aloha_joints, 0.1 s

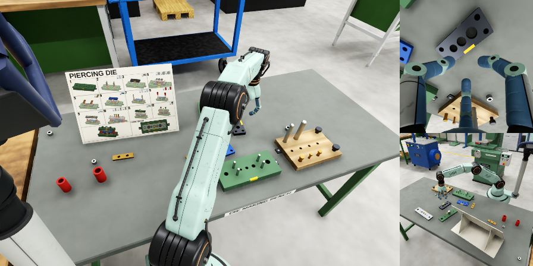R joints 45 39 55 9 77 32, 448 -436 102, 1 0 -100, 19 -98 0, 43, tips 0 -29 146, 25 15 146, -26 14 146. Torso joints 126. Base. Camera -204 34 759, 64 -25 -73, -33 -94 3
[0.789, 0.685, 0.961, 0.157, 1.342, 0.564, 0.30, 0.000, -0.029, 0.146, 0.025, 0.015, 0.146, -0.026, 0.014, 0.146, 0.126, 0.000, 0.000, 0.000]

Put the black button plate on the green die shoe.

[0.790, 0.684, 0.962, 0.158, 1.341, 0.563, 0.30, 0.000, -0.029, 0.146, 0.026, 0.015, 0.146, -0.025, 0.014, 0.146, 0.126, 0.006, 0.020, 0.000]
